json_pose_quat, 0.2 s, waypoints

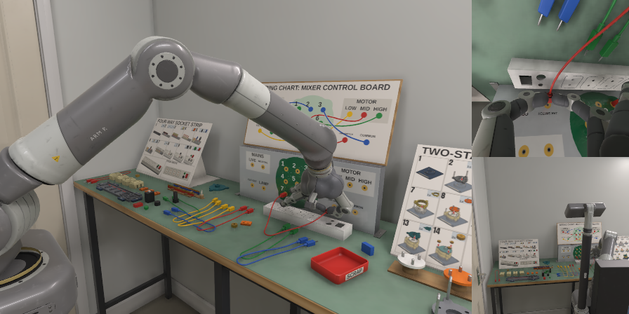R 818 -183 58, 51 17 -84, -19 98 8, 4, tips 0 -15 158, 30 126 156, 0 12 160, -30 124 158. Base. Camera 47 -651 416, 65 73 -22, 75 -66 -1
{"arm": {"position": [0.818, -0.183, 0.058], "rotation": [0.274, -0.081, 0.956, 0.065], "gripper": 0.004, "thumb": [0.000, -0.015, 0.158], "index": [0.030, 0.126, 0.156], "middle": [0.000, 0.012, 0.160], "ring": [-0.030, 0.124, 0.158]}, "base": [0.000, 0.000, 0.000]}

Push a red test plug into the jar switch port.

{"arm": {"position": [0.821, -0.183, 0.060], "rotation": [0.280, -0.077, 0.955, 0.063], "gripper": 0.000, "thumb": [0.000, -0.005, 0.152], "index": [0.030, 0.126, 0.155], "middle": [0.000, -0.005, 0.150], "ring": [-0.030, 0.127, 0.155]}}
